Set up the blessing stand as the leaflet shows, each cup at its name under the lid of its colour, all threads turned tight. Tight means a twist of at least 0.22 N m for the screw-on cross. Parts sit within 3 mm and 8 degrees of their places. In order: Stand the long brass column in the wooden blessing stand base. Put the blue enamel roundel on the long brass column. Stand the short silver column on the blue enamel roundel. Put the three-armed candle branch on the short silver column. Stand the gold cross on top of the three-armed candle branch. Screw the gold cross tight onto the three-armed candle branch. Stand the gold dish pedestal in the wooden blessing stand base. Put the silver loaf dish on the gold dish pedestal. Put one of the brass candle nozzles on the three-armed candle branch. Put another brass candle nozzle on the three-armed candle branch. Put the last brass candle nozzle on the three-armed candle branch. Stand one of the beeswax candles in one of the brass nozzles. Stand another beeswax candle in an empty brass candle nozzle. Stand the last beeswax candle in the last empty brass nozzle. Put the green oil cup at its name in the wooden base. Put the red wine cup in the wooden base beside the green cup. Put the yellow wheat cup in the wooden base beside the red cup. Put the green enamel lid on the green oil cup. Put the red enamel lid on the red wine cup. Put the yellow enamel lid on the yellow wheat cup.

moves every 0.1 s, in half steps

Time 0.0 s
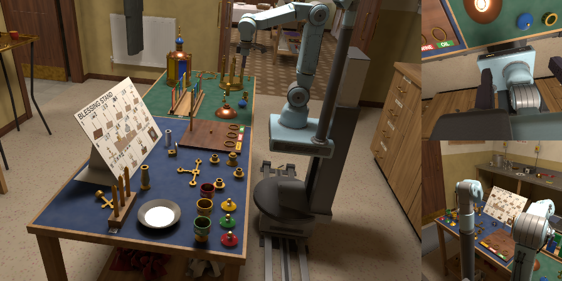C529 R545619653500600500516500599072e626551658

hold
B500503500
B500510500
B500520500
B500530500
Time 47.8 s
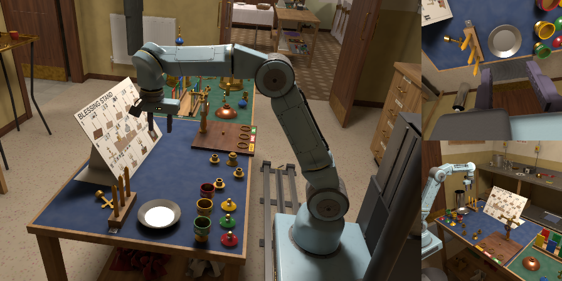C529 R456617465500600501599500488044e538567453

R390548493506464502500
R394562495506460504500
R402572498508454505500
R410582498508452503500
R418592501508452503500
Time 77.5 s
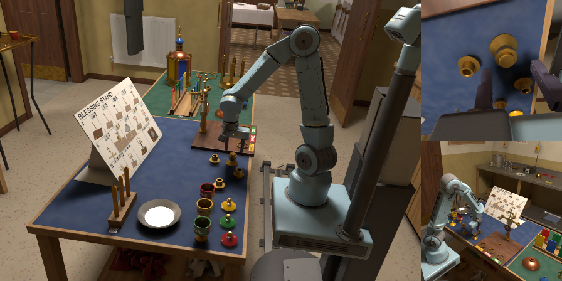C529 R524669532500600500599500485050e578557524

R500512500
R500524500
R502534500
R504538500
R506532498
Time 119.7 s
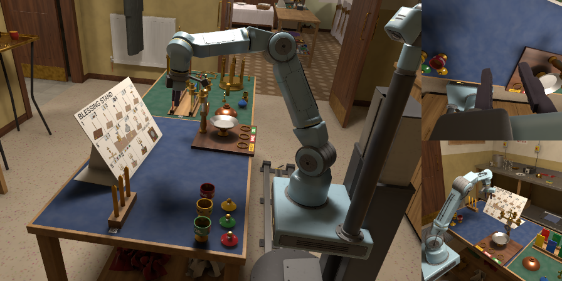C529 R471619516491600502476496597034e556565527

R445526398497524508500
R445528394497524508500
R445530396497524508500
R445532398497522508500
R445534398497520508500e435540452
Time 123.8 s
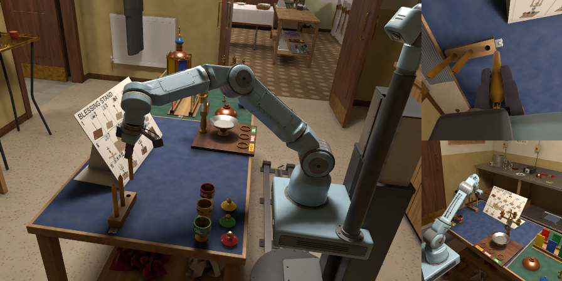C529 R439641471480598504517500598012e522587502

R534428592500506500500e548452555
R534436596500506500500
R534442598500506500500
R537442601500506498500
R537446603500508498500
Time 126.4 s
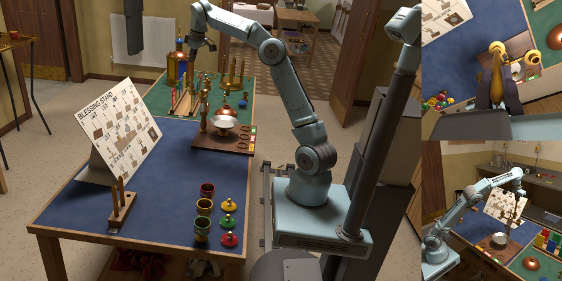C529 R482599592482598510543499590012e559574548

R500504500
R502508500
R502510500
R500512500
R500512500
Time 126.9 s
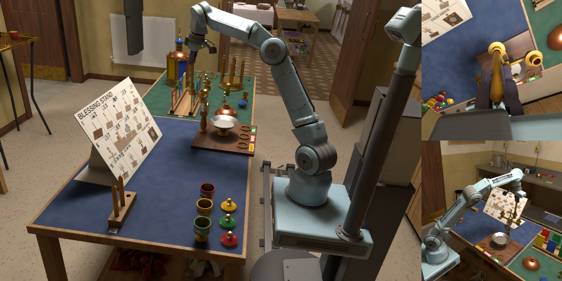C529 R482601592482598510543499590012e560573548

R500512500
R500510500
R500510500
R500510500
R500510500
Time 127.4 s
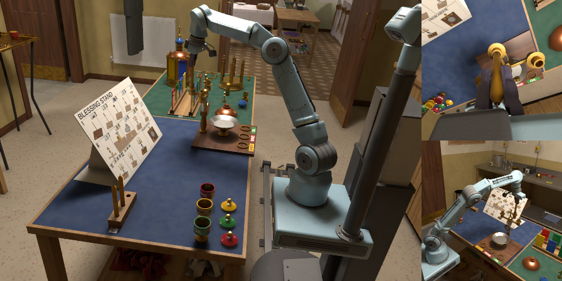C529 R482604592482598510543499590012e561573548

R500512500
R500510500
hold
hold
R500502500500500500518
hold
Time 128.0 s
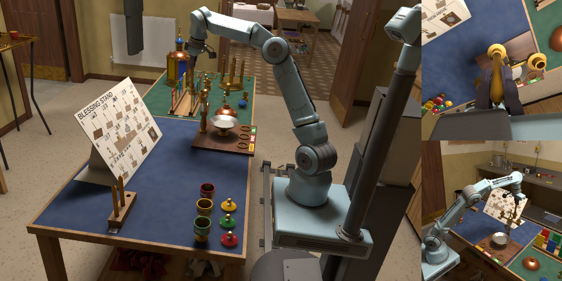C529 R482606592482598510543499590014e562573548

hold
hold
R502492498
R502476494
R505458490
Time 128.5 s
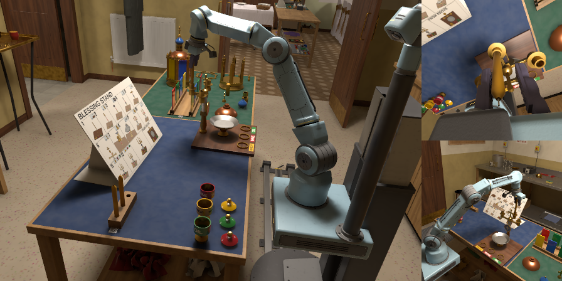C529 R483604592482598510543499590030e561572548

R509446491
R511438491
R511434491
R502440474
R488454441500498500500
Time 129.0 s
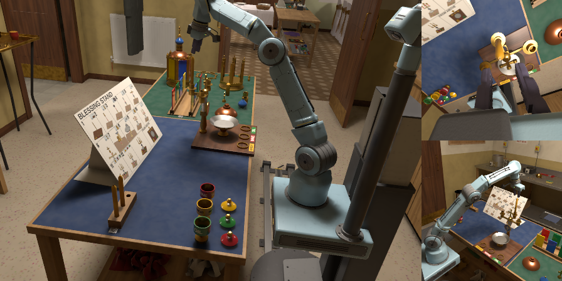C529 R485587588482598510543499590030e557572544

R476474408500494500500
R469494390500494500500
R465512385500494500500e515474459
R463522385500494500500e512480465
R463528385498494500500
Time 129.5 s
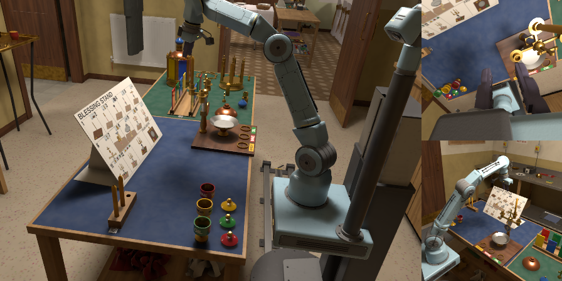C529 R476587560481598509539499592030e559566533

R464532383498494500500
R463536387500494500500
R465536389500492500500
R465538389500492500500
R463540389500492500500
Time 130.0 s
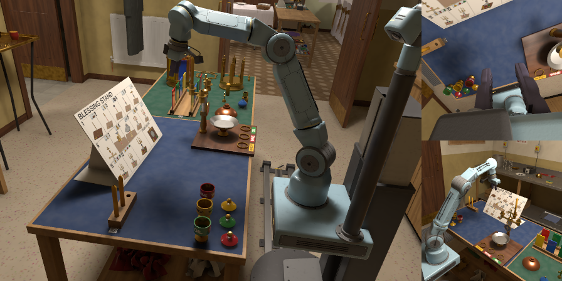C529 R466596529480598508533499595030e556564523

R463542391500492500500
R463544393498494500500e461514477
R465546393498494500500e457518477
R463548393500492500500e454522471
R465548395500492500500e452526465
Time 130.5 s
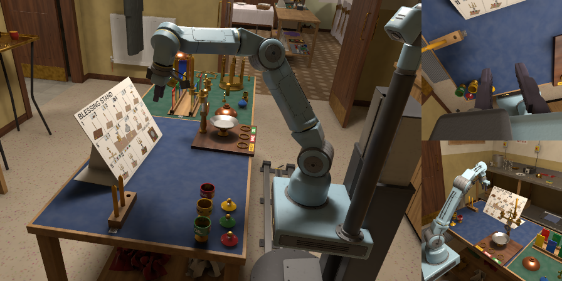C529 R456609498480598506526499597030e545568515

R465550397500494500500e450530463
R465552397500494500500
R465556397500492502500
R465558399500494502500
R465560399500494500500
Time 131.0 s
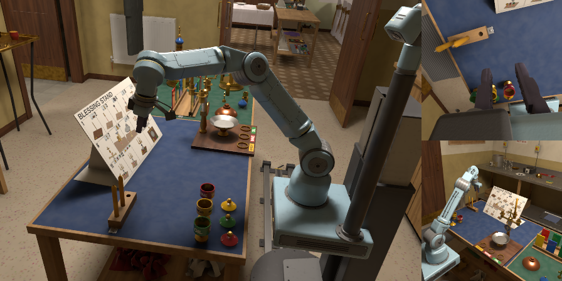C529 R446624470480598505520499598030e531578502

R464564405500494500500
R467566416
R473566430498496502500
R483554455e471536480
R489536479500498500500
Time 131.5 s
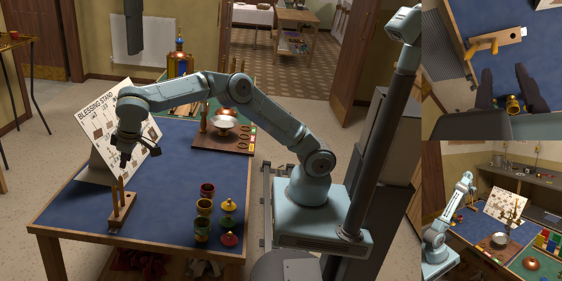C529 R439640450479598504516500599030e519591490

R494518494
hold
hold
hold
R498514500
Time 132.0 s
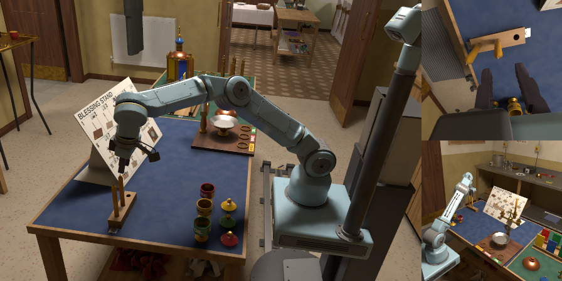C529 R438643448480598504515499599030e518593489

R494528500
R490544501
R490554503
R490560505
R490554505
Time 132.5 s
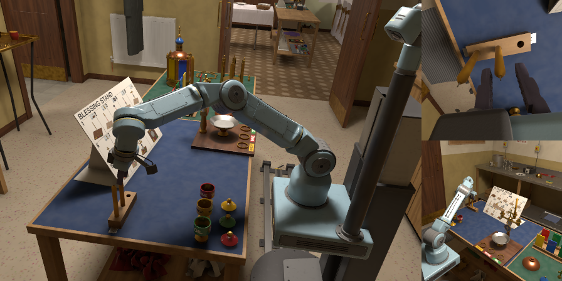C529 R436655449480598504515499599030e515597490

R492538505
R496526506
R498512506
hold
hold
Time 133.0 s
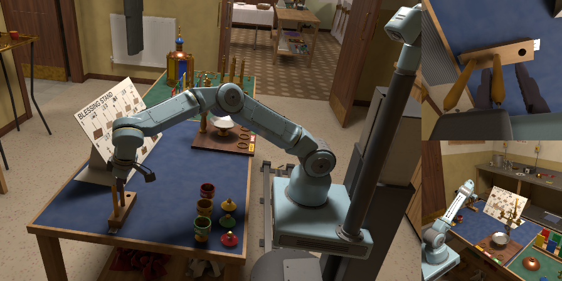C529 R434662450480598504515499599030e514599491

hold
R500500498500500500477
hold
hold
hold
hold
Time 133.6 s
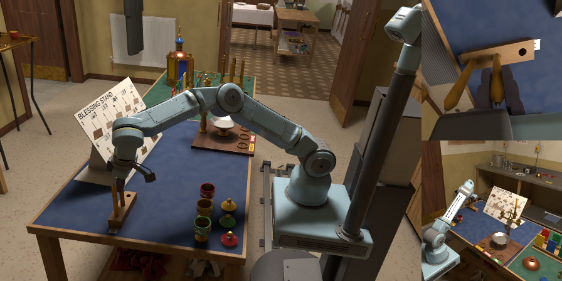C529 R434662450480598504515499599013e514599491

hold
hold
hold
R500488500
R500466500
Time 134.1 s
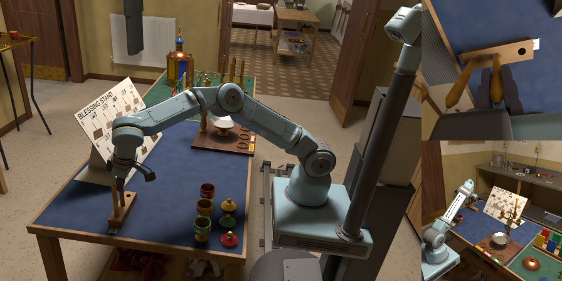C529 R434660450480598504515499599012e514599491

R505448508
R513438521500502500500e519470519
R527434544500506500500e530454538
R542432569500508500500
R554430588500508500500
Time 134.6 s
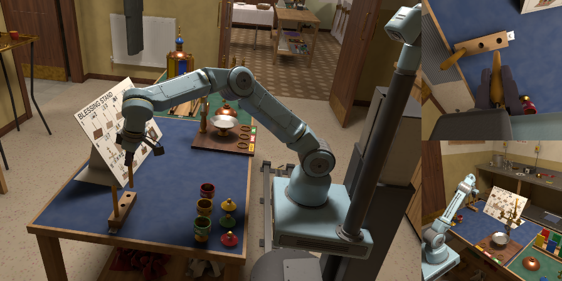C529 R442642462479598504519500598012e521588498

R560436592500510498500
R564438594500512498500
R566440597500512498500
R564446598500512498500e579448551
R564448598500512498500
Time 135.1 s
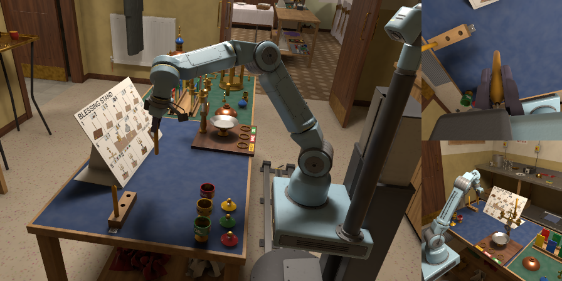C529 R459626488480598507530500595012e542570513

R566450601500514498500
R564452598500514500500
R563452602500514500500
R563454602500514498500
R563456604500516498500
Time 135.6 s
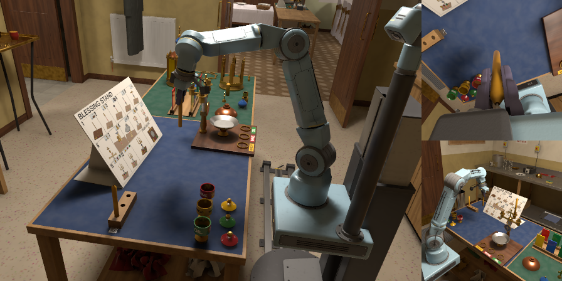C529 R476613516482598509543500590012e565559518

R563458606500516500500
R561458606500514500500e556484502
R559460606500514500500
R555464608500514500500
R555464608502512500500
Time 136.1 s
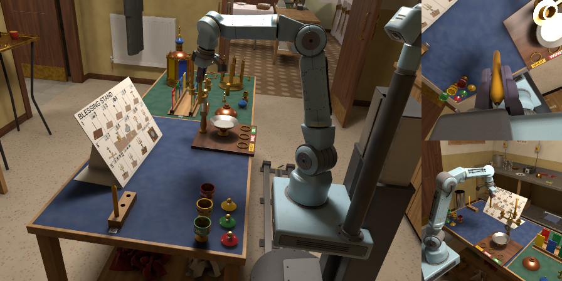C529 R493602545483598511555500584012e580555518

R555466614502512498500
R551470614500512500500
R545474615500512500500
R542476619500510500500
R532484622500508500500e494522566
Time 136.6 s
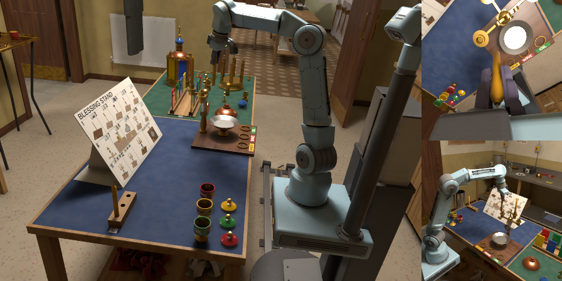C529 R506594577484598513563500578012e582556525

R522490626500506500500e485530581
R504502623502504500500e470540586
R481516611502502500500
R464524586
R460526557
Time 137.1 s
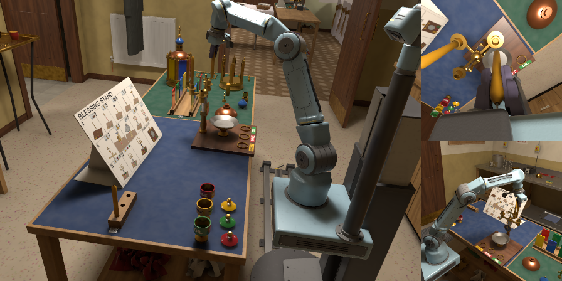C529 R503597606485598514565499576012e573568547

R470518526
R485508509
R496502502
hold
hold
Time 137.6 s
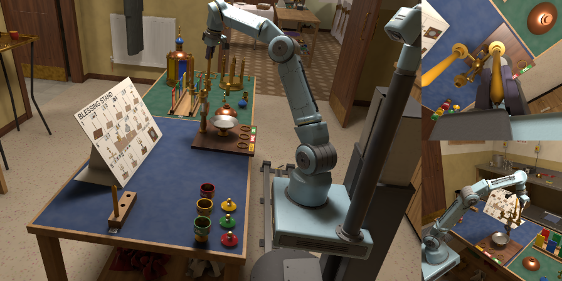C529 R500599608485598514565499576012e569571551

R500500500498500498500
R500498502494500496500
R498502502492500495500
R500508502
R500510500
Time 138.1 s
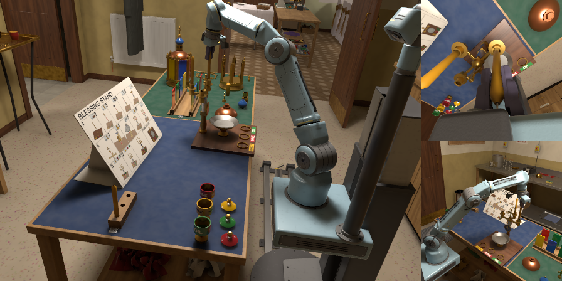C529 R500600609487599510565500576012e566574553

R500510500
R500512500
R500512500
R500510500
R500512500
